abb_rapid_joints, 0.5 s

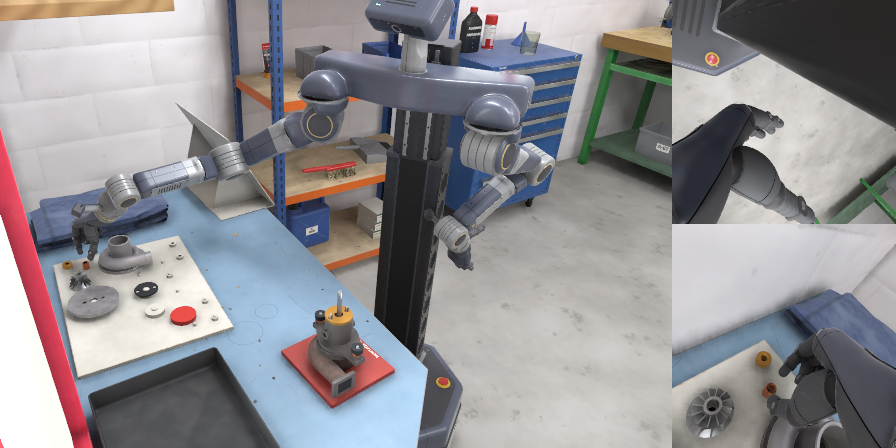R joints 72 62 -66 51 17 -67 83, 463 -713 60, 21 -7 -98, -13 -99 5, 14, tips 15 26 124, 15 67 126, 6 43 74, -10 40 66, -21 39 60. L joints -17 -63 -17 120 0 -103 0, -147 184 9, -91 39 -14, -2 29 96, 96, tips 15 12 123, 21 -106 124, 4 -106 125, -13 -107 122, -28 -104 102. Torso joints 535. Base. Camera 1289 372 869, -79 -35 -50, -42 91 3
T_ROB_R: MoveAbsJ [71.6,61.6,-66.3,50.7,17.1,-67.0,83.1], vmax, fine, tool0;
T_ROB_R: g_MoveTo 13.9;
T_ROB_R: Set_thumb [14.9,26.5,124.5];
T_ROB_R: Set_index [15.1,67.4,125.6];
T_ROB_R: Set_middle [6.4,43.5,74.2];
T_ROB_R: Set_ring [-9.7,39.9,66.1];
T_ROB_R: Set_little [-21.2,38.9,59.8];
T_ROB_L: MoveAbsJ [-17.1,-62.5,-17.0,119.8,-0.4,-103.0,0.1], vmax, fine, tool0;
T_ROB_L: g_MoveTo 96.0;
T_ROB_L: Set_thumb [15.1,12.0,123.1];
T_ROB_L: Set_index [21.1,-105.7,124.2];
T_ROB_L: Set_middle [4.0,-106.2,125.3];
T_ROB_L: Set_ring [-12.5,-106.9,121.5];
T_ROB_L: Set_little [-28.1,-104.4,102.2];
Set_torso [535.0];
Set_base [0.0,0.0,0.0];

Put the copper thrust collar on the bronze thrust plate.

T_ROB_R: MoveAbsJ [70.0,60.0,-66.3,46.2,15.2,-62.2,84.4], vmax, fine, tool0;
T_ROB_R: g_MoveTo 12.4;
T_ROB_R: Set_thumb [14.9,27.7,124.5];
T_ROB_R: Set_index [15.1,66.1,125.6];
T_ROB_R: Set_middle [6.3,43.3,74.9];
T_ROB_R: Set_ring [-10.0,40.0,66.5];
T_ROB_R: Set_little [-20.6,38.9,59.3];
